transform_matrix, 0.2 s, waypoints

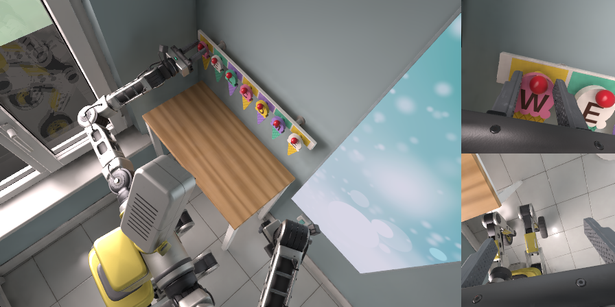R 330 -233 286, 0 0 -100, 0 -100 0, 110. L 521 522 310, 98 12 14, 13 -99 1, 40. Base. Camera 98 -226 1178, 29 32 -90, 84 -54 8
right matrix: 1.000 -0.001 0.001 0.330 -0.001 -1.000 0.001 -0.233 0.001 -0.001 -1.000 0.286; gripper: 0.110
left matrix: -0.139 0.125 0.982 0.521 -0.012 -0.992 0.125 0.522 0.990 0.005 0.139 0.310; gripper: 0.040
base: 0.000 0.000 0.000

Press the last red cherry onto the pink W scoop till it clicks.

left matrix: -0.139 0.125 0.982 0.505 -0.012 -0.992 0.125 0.520 0.990 0.005 0.140 0.309
base: 0.000 0.000 -0.001
